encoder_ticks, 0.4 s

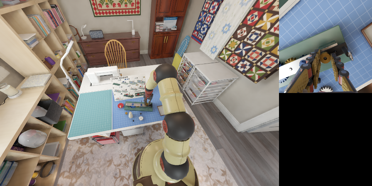R joints 8 29 32 89 0 30 32, 597 -82 82, 0 0 -100, -65 -76 0, 25. Torso joints 255. Camera 53 168 988, 61 -18 -77, -28 -96 0
2143,2379,2410,3062,2052,2384,2411,25,255

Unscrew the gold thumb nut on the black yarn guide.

2144,2379,2413,3057,2053,2389,1760,20,255
